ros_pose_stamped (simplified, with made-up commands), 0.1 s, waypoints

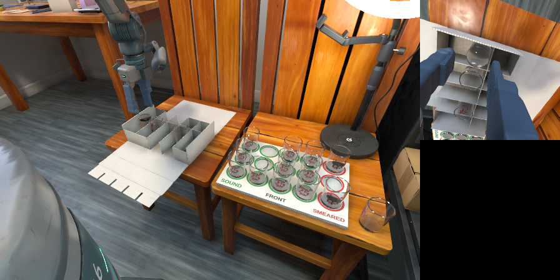R 334 598 530, 0 0 -100, 84 54 0, 53. Base. Camera 249 -139 901, 31 72 -62, 90 -44 -7
pose: {position: {x: 0.3338, y: 0.5981, z: 0.5295}, orientation: {x: 0.479, y: 0.878, z: -0.001, w: 0.001}}
gripper: {position: 0.0529}
base: {forward: 0.0000, left: 0.0000, turn_left: 0.000}

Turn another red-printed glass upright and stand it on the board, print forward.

pose: {position: {x: 0.3334, y: 0.5989, z: 0.5078}, orientation: {x: 0.479, y: 0.878, z: -0.001, w: 0.001}}
